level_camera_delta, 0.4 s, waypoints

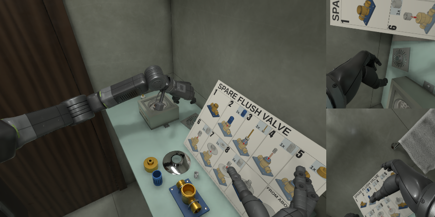R 168 331 205, 15 2 99, 98 -11 -15, 96, tips 15 -12 123, 21 106 124, 4 106 125, -13 107 122, -28 104 102. L 61 521 689, 6 85 52, -99 0 11, 30, tips 14 -15 124, 15 -78 126, 7 -44 74, -10 -41 66, -22 -39 59. Base. Camera 636, -4 62 78, 100 7 0

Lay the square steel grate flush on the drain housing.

R500500500500500500500 L548538482501509500499t500500500i500500500m500500500r500501500l500500500 B500500500
